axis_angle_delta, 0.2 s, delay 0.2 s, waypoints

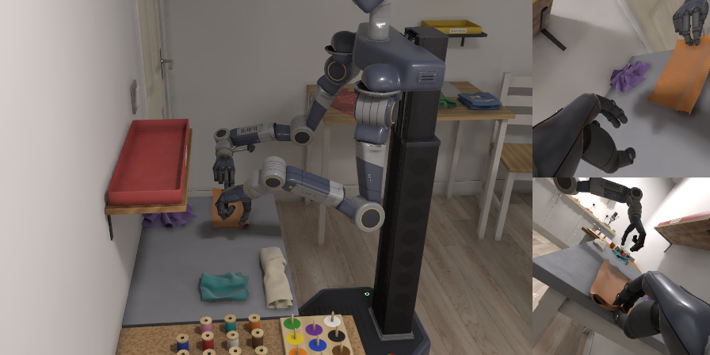R 480 -153 11, 1 53 -85, 2 85 53, 0, tips 16 44 122, 23 57 125, 5 56 123, -10 41 57, -21 41 52. L 476 189 102, 12 -8 -99, -81 57 -14, 40, tips 15 -20 124, 24 -74 125, 7 -75 125, -10 -40 66, -21 -39 60. Base. Camera 515 1616 942, -8 -89 -44, -100 9 0

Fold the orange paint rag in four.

right position: 0.0 0.0 0.0; rotation: -0.95 -0.31 -0.04 0.4; thumb: 0.1 1.4 -0.6; index: -0.1 -0.9 -0.3; middle: 0.0 -0.7 -0.3; ring: -0.1 0.1 -0.1; little: 0.0 0.0 0.0
left position: 0.0 0.0 0.0; gripper: 3.9; thumb: 0.0 0.0 0.0; index: 0.0 0.1 0.0; middle: 0.0 0.0 0.0; ring: 0.0 0.0 0.0; little: 0.0 0.0 0.0
base: 0.0 0.0 0.0
